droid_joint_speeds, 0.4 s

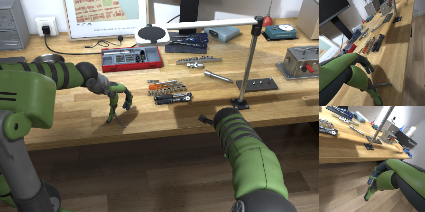R joints -19 8 7 117 -55 39 58, 550 -125 825, 0 0 -100, 100 0 0, 26, tips 15 21 147, 23 61 144, 6 61 143. L joints 10 -15 14 130 -32 33 21, 455 283 839, -2 1 -100, -100 -1 2, 79, tips 15 6 144, 23 -88 144, 6 -88 144. Torso joints 167. Camera -140 -351 1628, 60 45 -66, 60 -80 0

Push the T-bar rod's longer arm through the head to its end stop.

[0.00, 0.00, 0.00, 0.00, 0.00, 0.00, 0.00, 0.78, 0.000, 0.000, 0.000, 0.000, 0.000, 0.000, 0.000, 0.000, 0.000, 0.33, -0.01, 0.51, 0.05, -0.54, 0.26, 1.18, 0.20, 0.000, 0.004, 0.005, 0.000, 0.000, 0.000, 0.000, -0.003, 0.000, 0.000]
